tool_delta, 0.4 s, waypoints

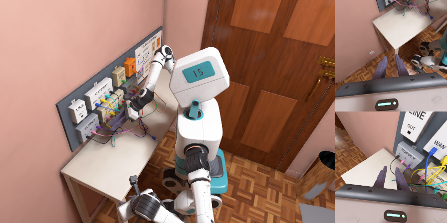R -239 903 892, -69 71 -17, -24 0 97, 31. L -108 883 455, -35 81 47, 80 0 60, 31. Base. Camera 1117, 4 66 75, 100 -6 0

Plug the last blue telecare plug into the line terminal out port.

R491492476525495474500 L500500500
